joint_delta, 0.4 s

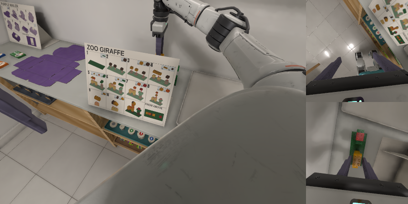R joints 88 42 -71 47 -103 102 145, 587 -436 159, -1 0 -100, -62 79 0, 42. L joints 120 39 -86 114 121 -101 78, 346 139 294, 0 0 -100, 0 -100 0, 128. Torso joints 337. Base. Head -37 52. Camera 130 -46 499, 49 -37 -78, -60 -80 0

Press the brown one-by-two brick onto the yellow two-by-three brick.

R511504502507501514503500 L500500500501500500500500 B500500500 E500500
